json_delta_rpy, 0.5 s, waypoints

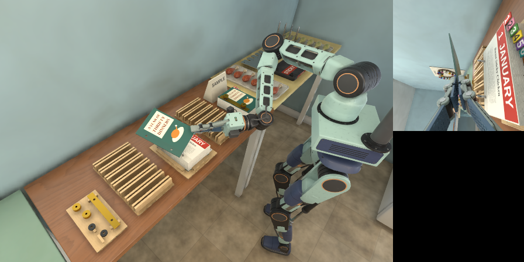R 532 246 138, 85 53 -1, 19 -32 -93, 3. Base. Camera 317 851 744, 24 -68 -69, -94 -35 2

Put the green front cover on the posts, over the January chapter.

{"arm": {"position": {"x": -48.5, "y": -13.8, "z": -30.2}, "rotation": {"roll": 15.3, "pitch": 8.1, "yaw": -11.2}, "grip": 0.00}, "base": {"forward": -0.1, "left": 0.0, "turn_left": 0.0}}
